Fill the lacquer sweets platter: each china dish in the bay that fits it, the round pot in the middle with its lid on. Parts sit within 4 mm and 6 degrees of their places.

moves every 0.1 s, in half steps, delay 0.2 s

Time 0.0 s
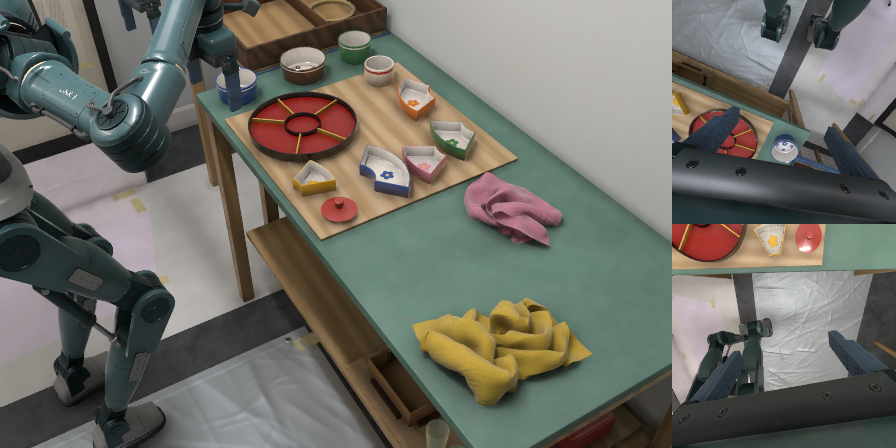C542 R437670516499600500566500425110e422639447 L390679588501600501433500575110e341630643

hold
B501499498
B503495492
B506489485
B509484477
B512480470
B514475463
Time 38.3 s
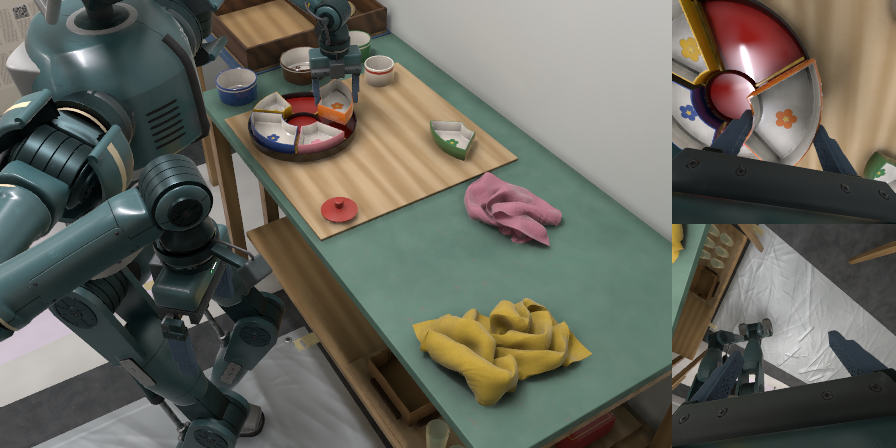C542 R452670386499600500478500403110e387639358 L487730600500600500599500514076e424642624

L502532500
L500530500
L498524500
L500516498
L500510498
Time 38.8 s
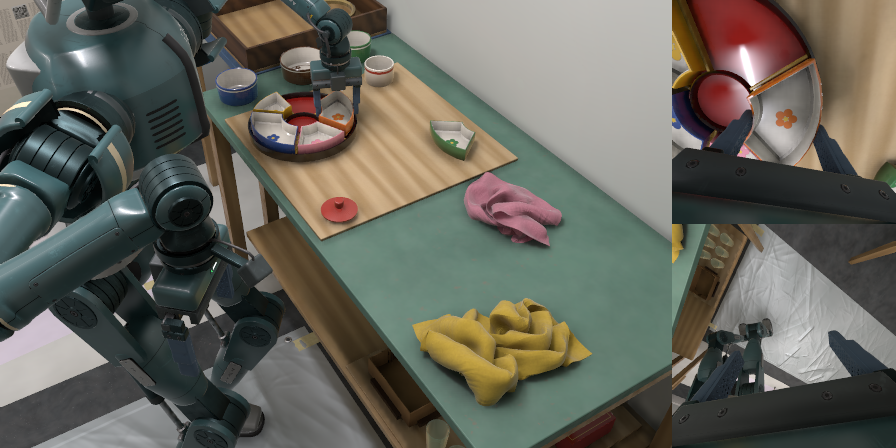C542 R452670386499600500478500403110e387639358 L488737600500600500599500513076e429643624

L500506500
hold
hold
L500502502500498500500
hold
hold
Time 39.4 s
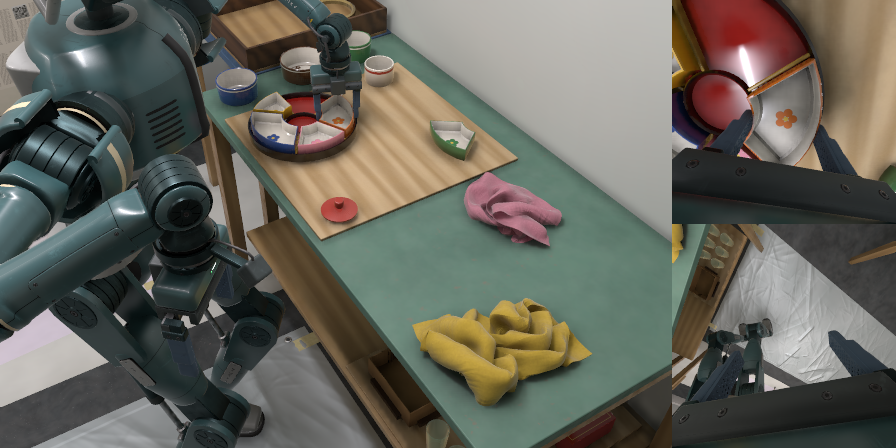C542 R452670385499600500478500403110e387639358 L488739600501600500599499514076e430643624

L500500500
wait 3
L500500500500500500511
hold
L500486500
L502472500
L514464497500498500500
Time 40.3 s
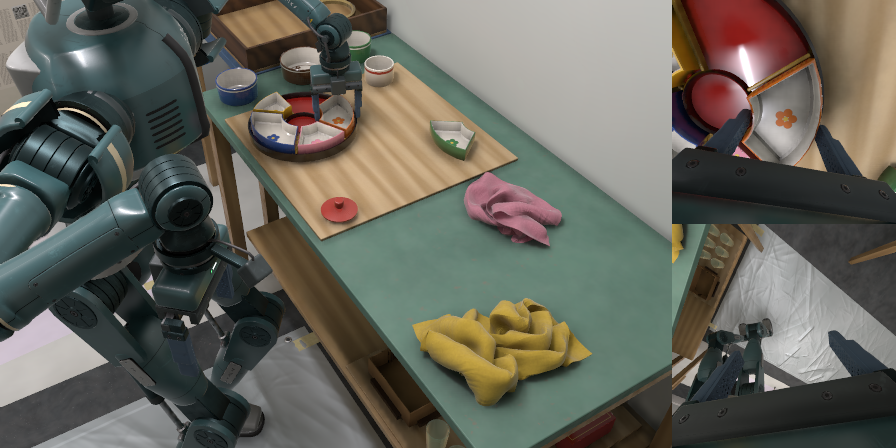C542 R452670386499600500478500403110e387639358 L488738600501600500599499514087e429643624

L531466491500496500503
L558478484500490500500
L583492478500486500500
L604500471498482500500
L616502468500480500500
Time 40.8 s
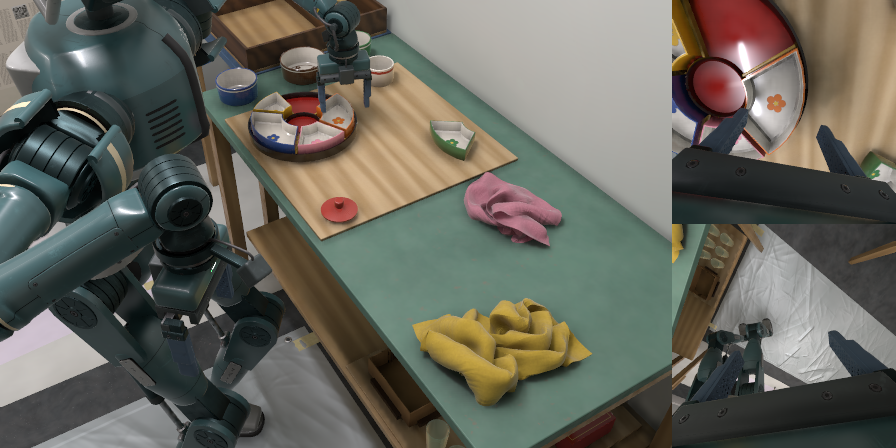C542 R452670386499600500478500403110e387639358 L497731598501600500598499520090e437644623

L622500466500480500500
L622500466500480500500
L620500469500480500500e607516441
L618502469500480500500e603510432
L608502472501480498500
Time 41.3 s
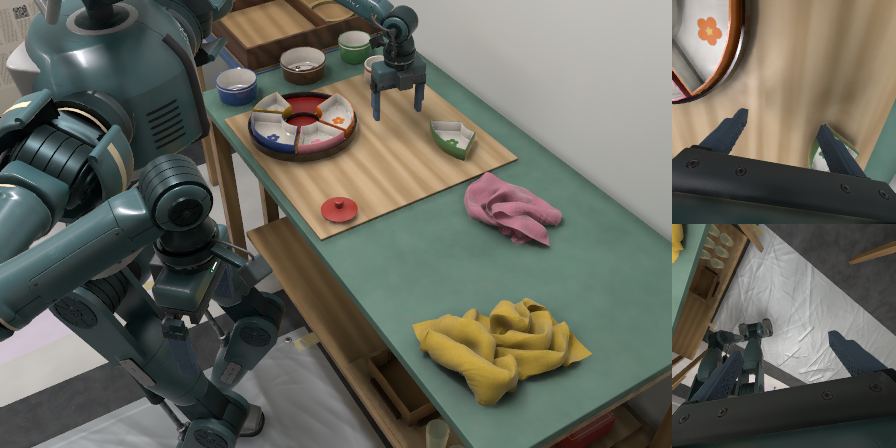C542 R452670386499600500478500403110e387639358 L532731588500600499592501539090e466650611

L593502475501484498500
L564502483500490500500
L539502491500494500500
L520500497
L506500501
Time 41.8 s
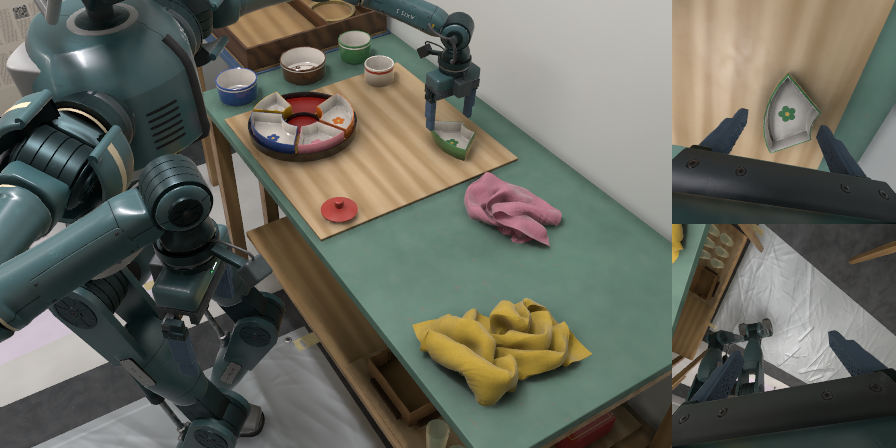C542 R452670386499600500478500403110e387639358 L552731582499600499587501550090e483653595

hold
hold
hold
L500508498
L498518499
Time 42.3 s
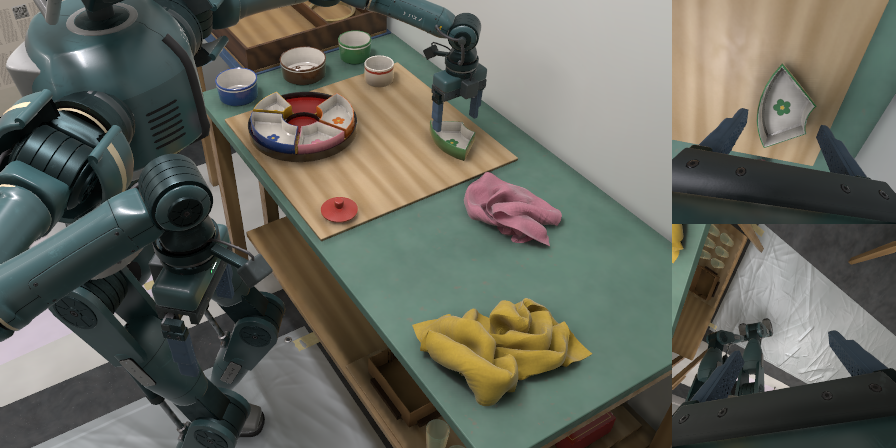C542 R452670386499600500478500403110e387639358 L554731582500600500586500550090e484653595

L498528499
L498536499
L499536496
L500532498
L500520500
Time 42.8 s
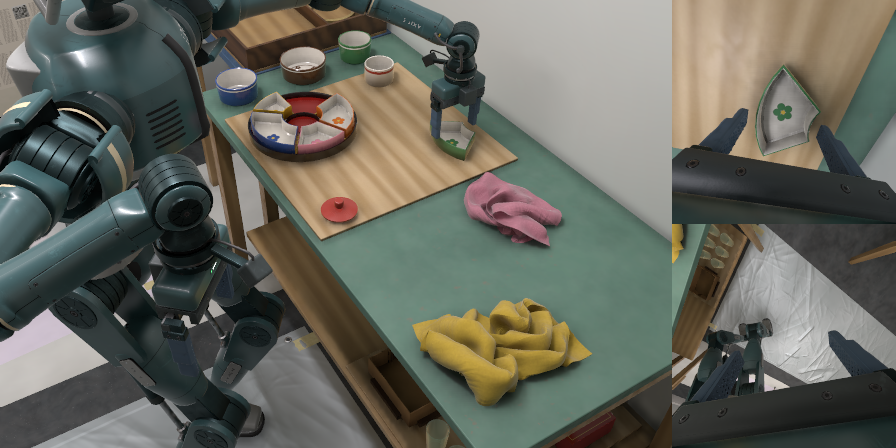C542 R452670386499600500478500403110e387639358 L553738582500600500586500550090e485657593

L500510500
L502502500
hold
L500500500
L500500500500500500472
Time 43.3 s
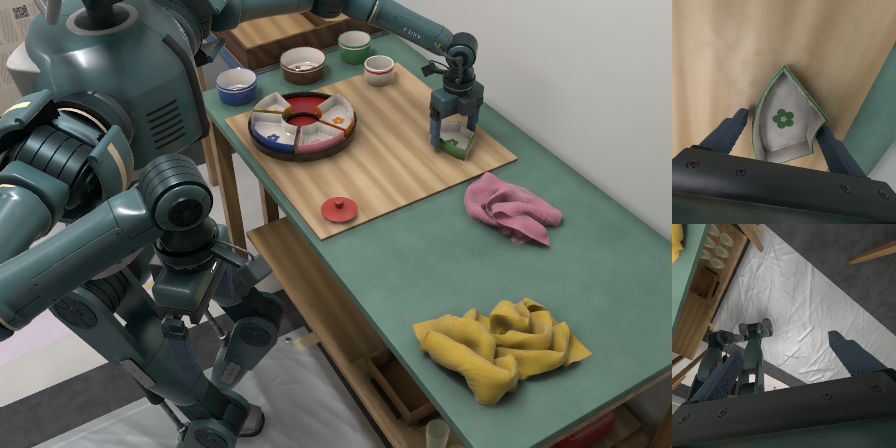C542 R452670386499600500478500403110e387639358 L553742582500600500586500550090e485658592

hold
hold
hold
hold
hold
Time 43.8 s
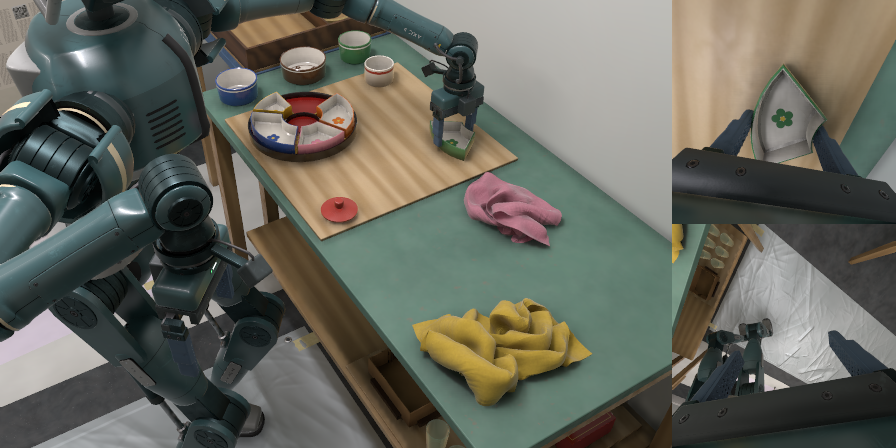C542 R452670386499600500478500403110e387639358 L553742582500600500586500550076e485658592

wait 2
L500484500
L498464500
L493444504500506500500
L480436509500514500500
L459446518500530500500
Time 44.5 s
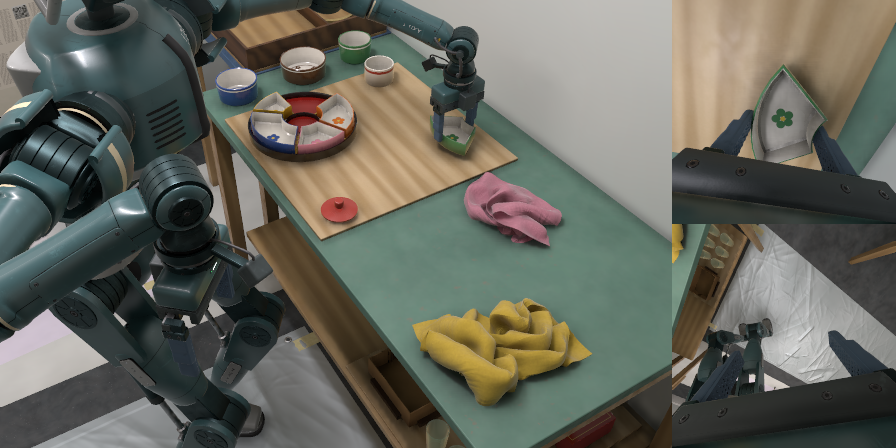C542 R452670386499600500478500403110e387639358 L552733582500600500588500548075e483655595

L439464527500546500500
L418482536500560500500
L407494541500568500500
L401498542500572500500
L399500541498572500500
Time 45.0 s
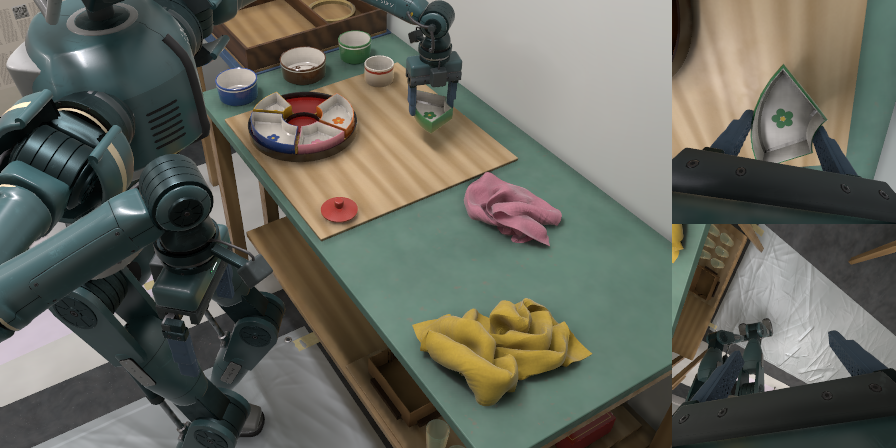C542 R452670386499600500478500403110e387639358 L532727591501600500600499499075e467649611

L399500543500572502500
L401500542500572502500
L401498542500574500500
L401500542500574500500
L401500542500572500500e403486515
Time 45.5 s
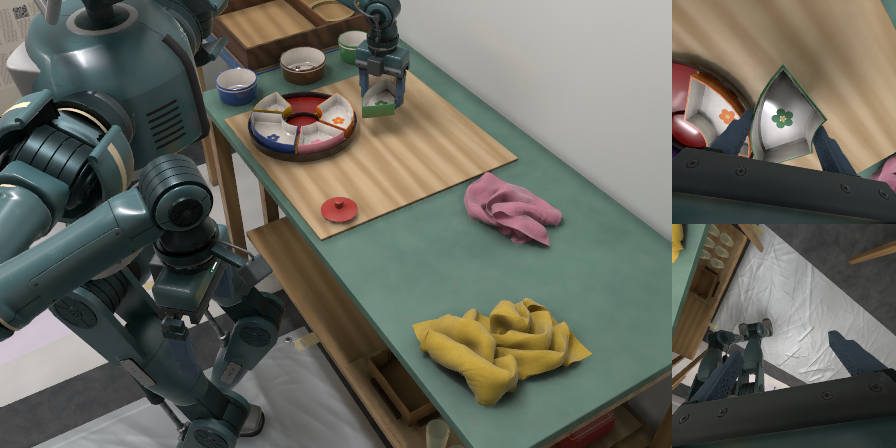C542 R452670386499600500478500403110e387639358 L505727602501600500577500436075e441645622

L399500543500572500500e399490508
L403500540498572500500
L403504540500572500500
L410506538500566502500
L424504533500558502500
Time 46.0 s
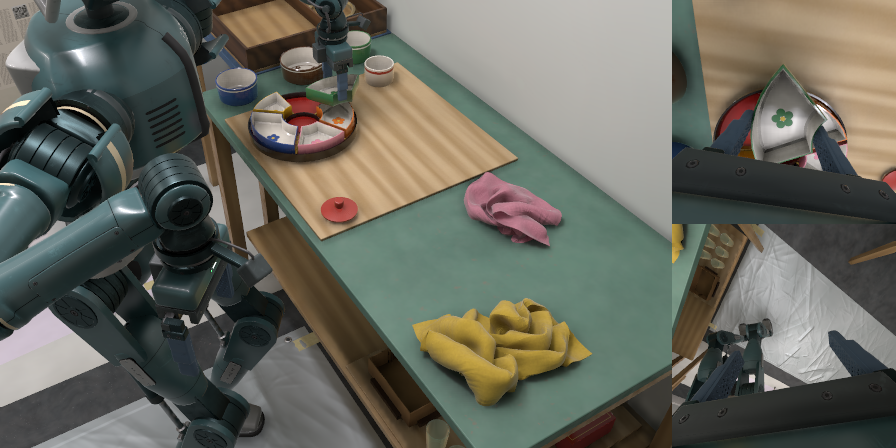C542 R452670386499600500478500403110e387639358 L481727612501600500527500404075e414640623

L448504523500540500500
L466504514500524500500e467496492
L485502508500512500500
L497500503
hold
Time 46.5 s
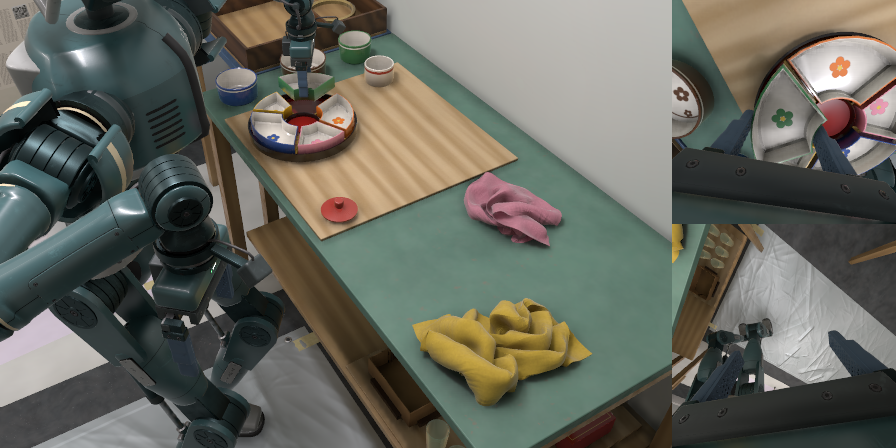C542 R452670386499600500478500403110e387639358 L468728618500600500494500400075e403637621

hold
L500504500
L500512500502500500500
L500520500
L500526500
L500530502
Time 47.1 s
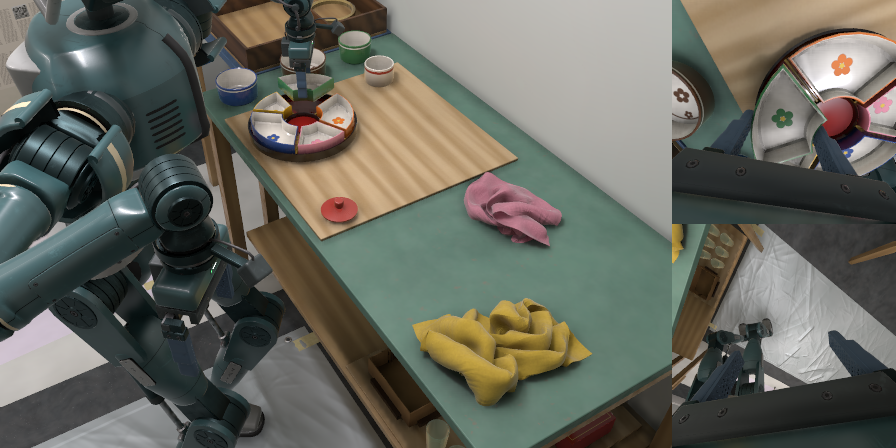C542 R452670386499600500478500403110e387639358 L468730618500600501494501400075e404637621

L500532500
L500526500
L500516500
L500510500
hold
